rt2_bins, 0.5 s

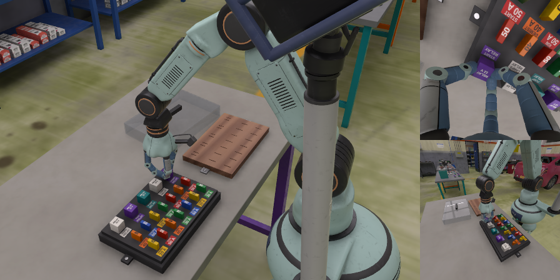R 413 50 67, -3 0 -100, 0 100 0, 13, tips 0 -30 144, 5 5 144, -4 6 143. Base. Camera -170 766 904, 40 -68 -62, -86 -51 0

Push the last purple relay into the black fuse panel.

0 128 128 143 128 128 128 206 128 91 146 165 152 166 92 151 163 128 128 128
